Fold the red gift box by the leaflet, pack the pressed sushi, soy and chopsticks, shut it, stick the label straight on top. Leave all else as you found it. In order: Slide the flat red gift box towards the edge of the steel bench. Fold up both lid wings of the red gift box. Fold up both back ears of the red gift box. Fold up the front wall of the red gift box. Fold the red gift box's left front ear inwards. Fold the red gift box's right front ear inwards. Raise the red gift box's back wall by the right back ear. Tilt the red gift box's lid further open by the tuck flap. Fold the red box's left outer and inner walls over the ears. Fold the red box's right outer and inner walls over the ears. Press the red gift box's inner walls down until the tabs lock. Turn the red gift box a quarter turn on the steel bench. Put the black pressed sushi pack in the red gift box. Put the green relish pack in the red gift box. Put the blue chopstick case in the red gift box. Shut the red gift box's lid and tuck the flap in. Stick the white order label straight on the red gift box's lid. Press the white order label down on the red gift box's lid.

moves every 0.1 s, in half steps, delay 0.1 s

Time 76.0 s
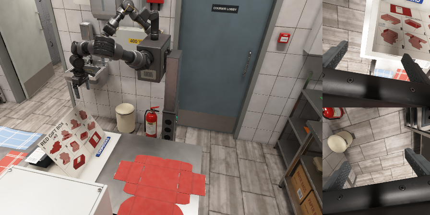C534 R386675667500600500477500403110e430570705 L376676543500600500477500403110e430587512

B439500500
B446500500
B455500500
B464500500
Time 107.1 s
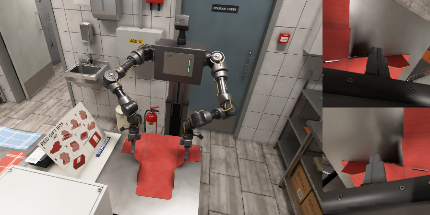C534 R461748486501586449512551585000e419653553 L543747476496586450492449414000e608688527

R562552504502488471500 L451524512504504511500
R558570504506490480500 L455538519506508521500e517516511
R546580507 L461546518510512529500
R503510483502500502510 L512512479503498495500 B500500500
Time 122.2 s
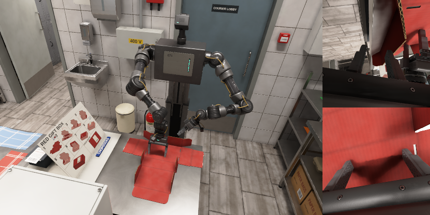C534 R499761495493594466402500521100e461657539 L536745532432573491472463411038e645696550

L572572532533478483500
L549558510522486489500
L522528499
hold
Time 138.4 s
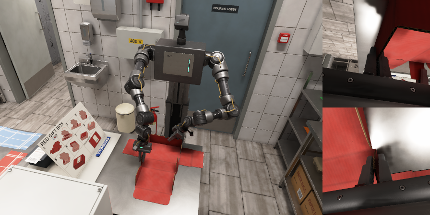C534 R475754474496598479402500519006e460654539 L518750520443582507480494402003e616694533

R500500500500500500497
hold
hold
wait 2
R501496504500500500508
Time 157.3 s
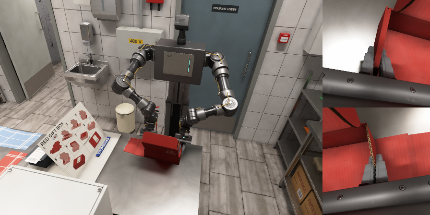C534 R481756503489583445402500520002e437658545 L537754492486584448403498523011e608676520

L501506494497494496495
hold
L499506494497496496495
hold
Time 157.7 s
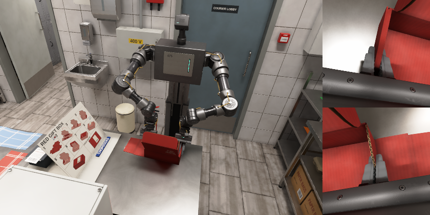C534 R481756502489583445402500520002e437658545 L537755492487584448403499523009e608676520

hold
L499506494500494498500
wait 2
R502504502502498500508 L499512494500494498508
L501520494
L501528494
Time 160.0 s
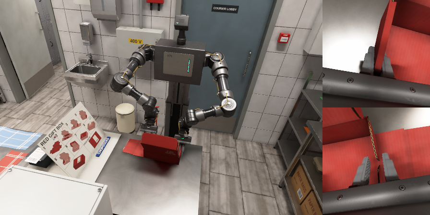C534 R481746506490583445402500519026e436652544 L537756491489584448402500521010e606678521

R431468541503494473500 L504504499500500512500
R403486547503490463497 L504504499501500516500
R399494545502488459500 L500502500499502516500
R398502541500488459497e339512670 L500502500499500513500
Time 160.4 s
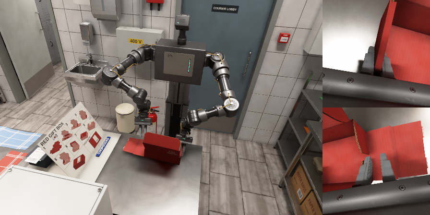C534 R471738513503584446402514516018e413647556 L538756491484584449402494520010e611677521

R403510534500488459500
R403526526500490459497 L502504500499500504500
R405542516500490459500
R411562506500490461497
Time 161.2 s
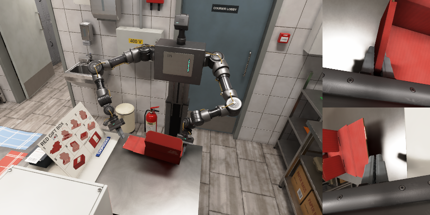C534 R438751521550571451419559504002e385657596 L538756491479584450403489521010e615677521

hold
hold
R505528485 L500504498498500500490
R513552473
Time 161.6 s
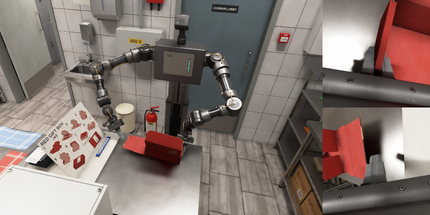C534 R438751520551571451420560504000e385657596 L538756491479584449403488520010e615677522

R531548473e531534455
R545518480
R538476488500502500500
R525448493500504500520
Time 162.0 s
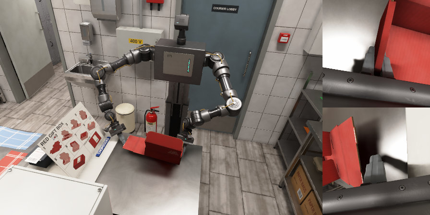C534 R442759516551571451420560504000e389662589 L538756491480584450403489521009e614677521

R509436496 L498504498500500498500
R512442498500502502540 L496506499501500494500
R521450494499502504500 L494508499502500489500
R530452488500504508533 L494506499502500489500
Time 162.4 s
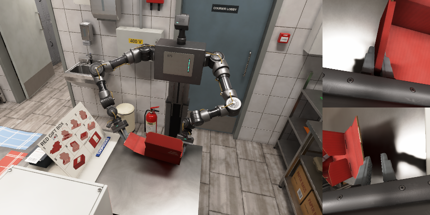C534 R446748515549571450420560506027e387657590 L538757491481585451403491521009e613677521

R541460483498504511500 L496506499502500489500
R551464479498502511518 L496504499502500491500
R570470475e526484448 L498504498501500494500
R583472475500502502500e531492445
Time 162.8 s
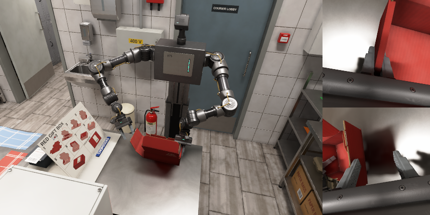C534 R454740513544573448417555507072e388653587 L537757491488587453402497520009e607677520

R579484478496512493500e528514459
R568498482492522483500
R554508485489528478500
R550508484487526476503
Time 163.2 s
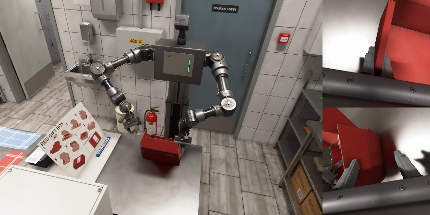C534 R467736509543572445418557510072e393655579 L537758491489588453402499520009e605677520

R557514478490518482500
R562520475496508491493
R560522473500502502500
R548520474503500514482
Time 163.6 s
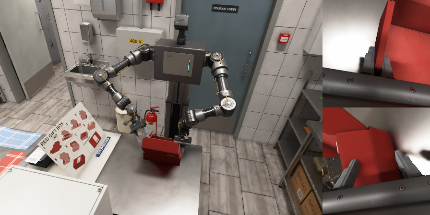C534 R477739505543562434429568517074e398665577 L537758491490588453402499519009e605677520

R529518482504500522500
R510516488505500525500e535482454
R500514492506500527500
R498514492508500527494
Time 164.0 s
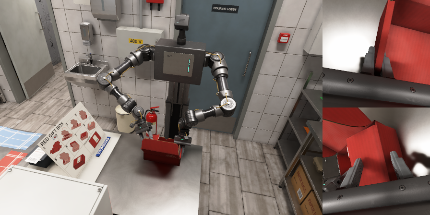C534 R485742501536567435422560519057e406666569 L537758491490588453402500519009e605677520

R498518492508500529500
R496520493508500529500
R496520493506500531500
R494520493508500531500
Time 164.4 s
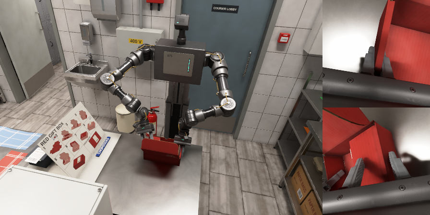C534 R485745500524575438413545521051e412663561 L537758491490588453402500519009e605677520

R497520495508500531500
R495522497509500533500
R496520501509500533500
R496522501509500535500
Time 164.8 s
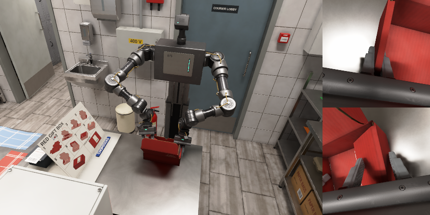C534 R485748499508581442406526522051e422661554 L537758491490588453402499520009e605677520

R494530501509500533500
R492540502508500531485
R488530502506502521500
R486516503502500510467e519500492
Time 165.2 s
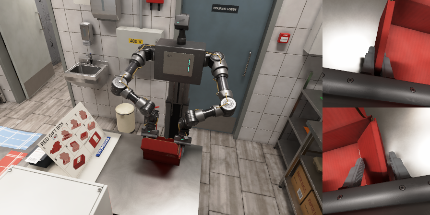C534 R484753500491584446403505523051e435663548 L537758491490588453402499520009e605677520

R482502502e496492499
R480498502500500500500e486492503
R486500503
hold
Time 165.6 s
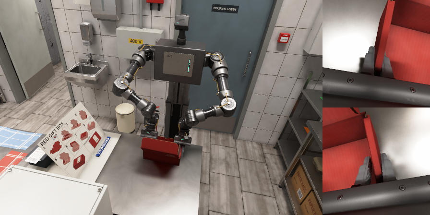C534 R482755500489584447403501523019e435663547 L537758491489588453402499521009e605677520

hold
R496500501500502502491
R496500501500502502491
R496502499500500502491
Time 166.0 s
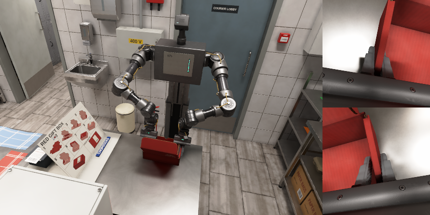C534 R481755500488584447403501523019e435663547 L536758491489588453402499521009e605677520

hold
R498502498500500502495
R498500500500502502495
R498500498500502502495
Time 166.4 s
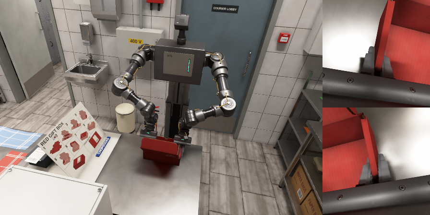C534 R481755500489584447402501522009e435663548 L537758491489588453402499521009e605677520

hold
hold
R498500498500504500500
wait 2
R500508498500504500508 L502500498498500500508
R498516498
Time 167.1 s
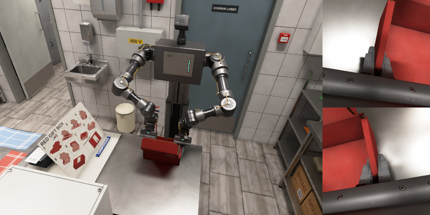C534 R481755500488584447402500522009e435663547 L537758491489588453402499521009e605677520

R498522500
R498528500
R498536500
R496542499 L500500498498500502500
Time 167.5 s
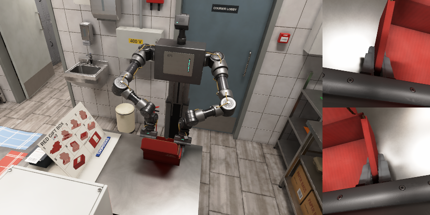C534 R481756500489584447402501522010e435663548 L537758491490588453402499521009e605677520

R496542499496502503508
R495544497
R495542495
R495538495489504504540 L496500493498502502540
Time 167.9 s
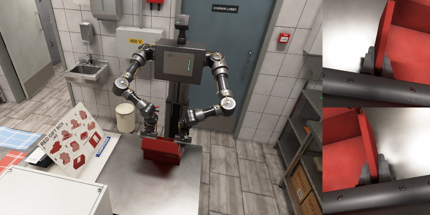C534 R481758501490587451402500522010e436664548 L537758491490588453402499520009e605677520

R494524493486504503540 L494498479490504502540
R496506493484502503536 L491494465484506501540
R502490491 L488490470486506501531
R510478490487500505500 L482488483
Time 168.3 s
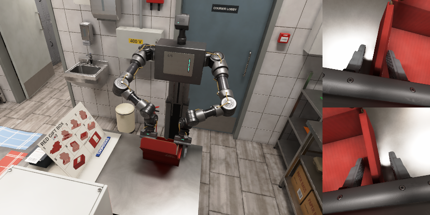C534 R481757501489587452403501523054e435664548 L536756488488585449403500522050e606676520

R511482492 L487490495
R509488494
hold
hold
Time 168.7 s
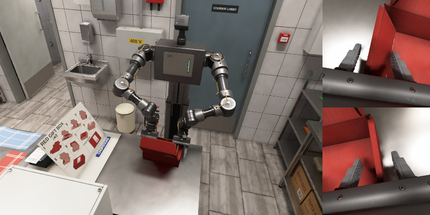C534 R482755500488584448403500523060e437663547 L534755487487584447403500523060e605676519

hold
hold
hold
hold
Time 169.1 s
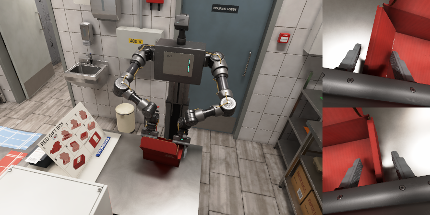C534 R482755500487584447403500523060e437663547 L534755487487584447403500524060e605676519

L502502502
hold
L500504502
hold
hold
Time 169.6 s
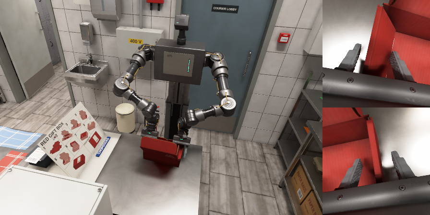C534 R482755500487584447403500523060e437663547 L534755487487584447403500523060e605676519

hold
R495502495500504500460
R492504491500506500460
R493504493500504500460
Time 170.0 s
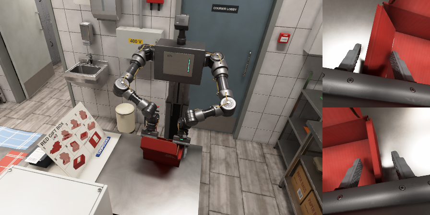C534 R482755499487584447403500525060e437664547 L534755487487584447403500523060e605676520

R497502496500502500460 L500500498500500500490
R498500500500500500460 L498502490500502500500
R500498500500500500471 L496504480500504500476
L502504479
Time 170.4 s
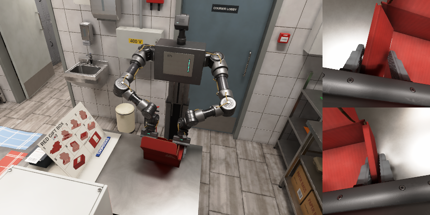C534 R481755499486584448403500526015e437664547 L534755487487584447403500524050e605676519

L507502486498502500481
L514500491
L515500495
L511500496
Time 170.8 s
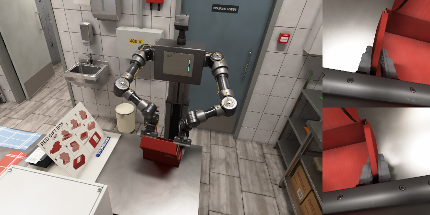C534 R481755499486584448404500526009e437664547 L535755484486584448403500525018e606675519

hold
hold
L502500498500500498482
hold
hold
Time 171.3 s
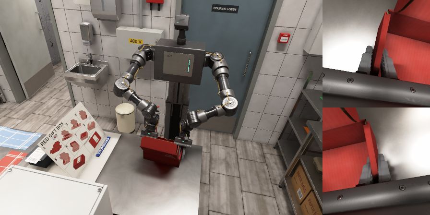C534 R481755499486584448404500526009e437664547 L536755484486584447403500526018e607674519

hold
hold
hold
hold
hold
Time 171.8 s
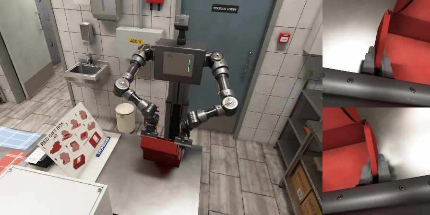C534 R481755498486584448403500526009e437664547 L536755484486584448404500526008e607674519

R498500502500500500508 L502508498498498500508
L502514498
L504522497
R500500500 L504530497500500498500
L504536497500500498508
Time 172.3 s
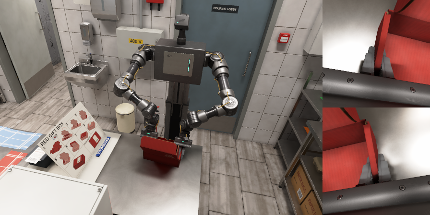C534 R481755499485584448404500527009e437664547 L536756484485584448404499527009e608674519

L503540495
L503542493e495512505
L503546493
hold
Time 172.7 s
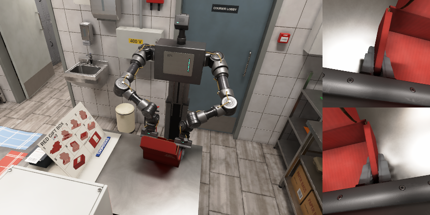C534 R481755499485584448404500527009e438664547 L536757484486586451404500527010e606675519

R501502496500498498540 L504540491490498502540
R501500496500498500540 L504526489488498502540
R501498496500500500540 L502508489486500501536
R506498491500500500534 L494492491
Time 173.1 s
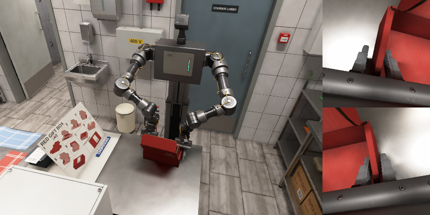C534 R481755500485584448404500527026e437664547 L536758485486587453404499527038e606674519

R512500491 L486478493
R513500495 L487480497
hold
R500498502 L496494503
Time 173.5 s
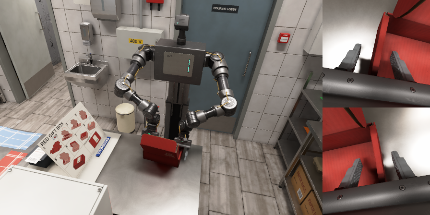C534 R483755498485584448404500527060e439664546 L535756483486585449404500527060e605674518

hold
hold
hold
L500502500
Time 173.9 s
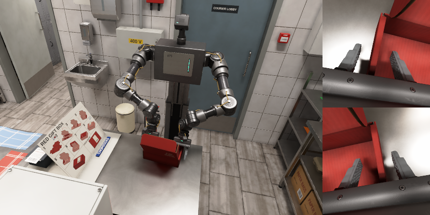C534 R483755498485584448404500527060e439664546 L534755484486584448404500527060e606673519

R496502503500502500460 L501486506
R488504509500502500460 L503456514
R486504509500504500460 L506430519
R489502506500502500460 L506420521
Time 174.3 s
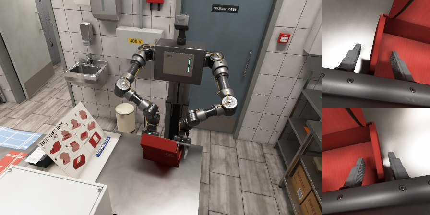C534 R482755499485584448404500528041e438664547 L535752485485584448404500527060e606672518

L513426526504502497470
L525436534512506491500e496440478
R494500493500492500500 L538454535524506487500e498414472
R482500481500480500500 L545470530534500487500e503410475
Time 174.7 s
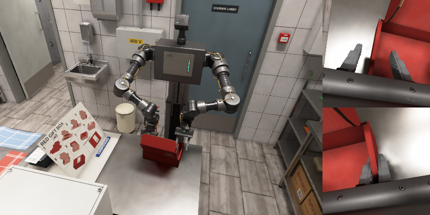C534 R481755499485584448404500528009e437664547 L537738490486586450404501529049e607665515

R472500471500468500500 L552480522541490492500e515414483
R471500467500464500500 L552478516544482497500e531422490
R473500467500462500500 L554470513535480501500e538426494
R475500468500462500500 L552466514521486502500e540430498
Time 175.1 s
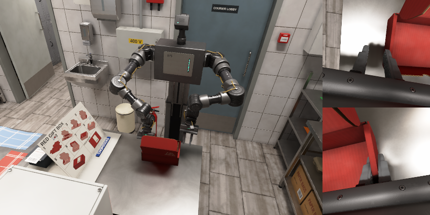C534 R477755495494584446401500512009e430660549 L546733495492596471403499525030e610649512

R477500468500462500500e471478508 L541474512509494502500e533450503
R481502469500462500500e481482506 L520486506504498501500
R481500469500462500500e483488508 L504496501
R484500471500462500500e480504512
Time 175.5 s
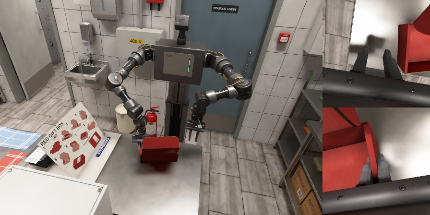C534 R473755489505584446401500490009e424656551 L554728497492598480402496519030e616639512

R484500471500462500500e482506512
R488500474500464500500e491502506
R491500475500464500500e502496498
R495500475500464500500e507500496
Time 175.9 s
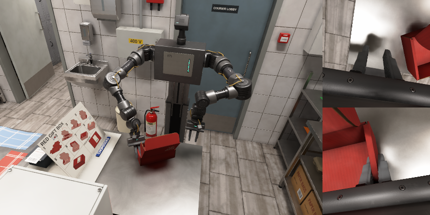C534 R470755483519584449406500465009e421656553 L554728496492598481402496519030e616639512

R495500476500464500500e506508499
R496502478500464500500e510512498
R496500480500464500500
R498502482500464500500
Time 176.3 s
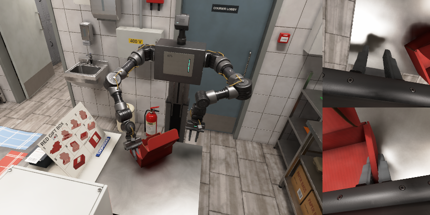C534 R468755478532584456419500441009e422657552 L554728496492598481402496519030e616639512

R501502484500464500500
R503502485500464500500
R503502487500464500500
R504502489500464500500 L500500500
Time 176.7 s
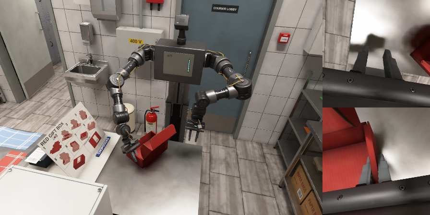C534 R468755475542584465436500423009e428658549 L554728497492598481402496519030e616639512

R505502493500462500500
R505502495500464500500
R505502497500472500500
R504502499500484500500
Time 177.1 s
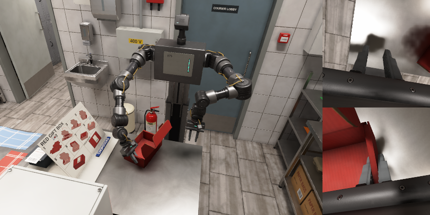C534 R469755473549584476457500410009e436660546 L554728497492598481402496519030e616639512

R502500500500494500517
R498498500
R498496500
R498492500
